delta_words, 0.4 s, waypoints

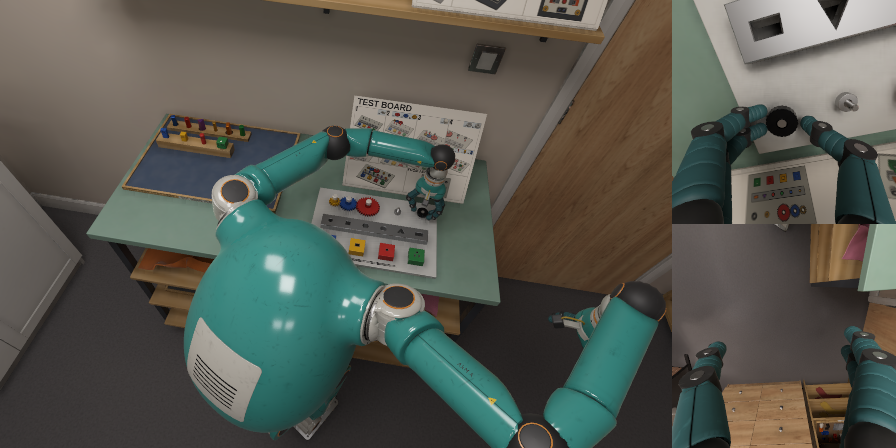R 531 811 288, 0 100 0, 17 0 98, 126, tips 0 -75 146, 12 74 147, -12 74 147. L 331 980 797, 0 100 0, -90 0 43, 37, tips 0 27 146, 12 -26 147, -12 -26 147. Base. Camera 1824, 4 80 60, 100 -5 0

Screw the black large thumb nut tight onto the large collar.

R right 0i500500500m500500500 L right 0 tipaway 0 close 25t500472489i500523493m500523493 B500500500
